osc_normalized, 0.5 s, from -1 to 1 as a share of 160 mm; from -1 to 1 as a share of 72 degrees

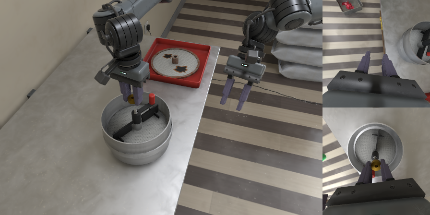R 648 -188 1049, 1 0 -100, -14 -99 0, 27. L 579 80 1046, 57 -12 -81, -20 -98 1, 35. Base. Camera 1120 71 1575, -64 -24 -73, -33 95 -2

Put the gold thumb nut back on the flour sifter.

[0.003, 0.012, -0.019, -0.003, 0.006, 0.000, 0.65, 0.000, 0.000, 0.000, 0.000, 0.000, 0.000, 0.25, 0.000, 0.000, 0.000]
